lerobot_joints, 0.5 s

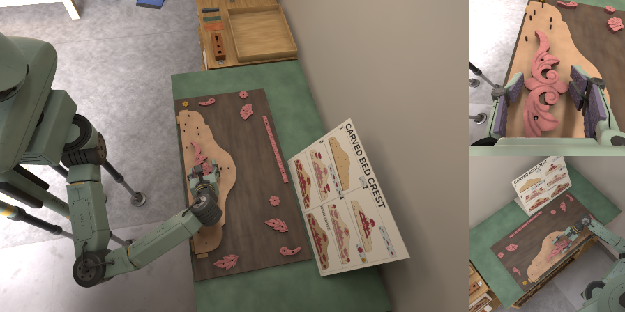R joints 80 77 -76 114 -49 85 -71, 598 -3 60, -14 78 -61, 96 26 12, 71. Torso joints 578. Base. Camera 692 -415 1004, 2 45 -90, 100 2 3
{"j1.pos": 80.3, "j2.pos": 77.1, "j3.pos": -76.1, "j4.pos": 114.1, "j5.pos": -48.7, "j6.pos": 85.0, "j7.pos": -71.5, "grip.pos": 59, "t1.pos": 577.7, "forward.pos": 0.0, "left.pos": 0.0, "turn_left.pos": 0.0}

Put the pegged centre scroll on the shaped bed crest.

{"j1.pos": 80.6, "j2.pos": 76.2, "j3.pos": -77.2, "j4.pos": 114.2, "j5.pos": -49.8, "j6.pos": 84.8, "j7.pos": -72.1, "grip.pos": 51, "t1.pos": 577.7, "forward.pos": 0.0, "left.pos": 0.0, "turn_left.pos": 0.0}
